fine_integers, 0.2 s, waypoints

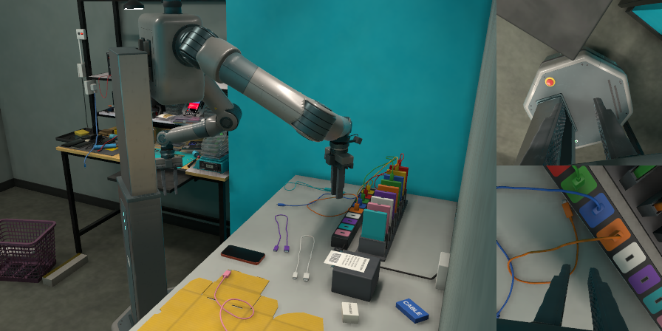R 546 -348 917, 2 0 -100, -8 -100 0, 26. L 85 328 736, -4 -23 -97, 99 -16 0, 40. Base. Camera -392 -1644 1605, 38 86 -35, 91 -41 0
54559,-34807,91672,-31375,1308,-337,2572,8474,32850,73606,22680,19308,-2698,4033,0,0,0

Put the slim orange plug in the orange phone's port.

54352,-34524,89439,-31380,1637,-27,2572,8494,32804,73619,22681,19312,-2702,4033,2,-2,3
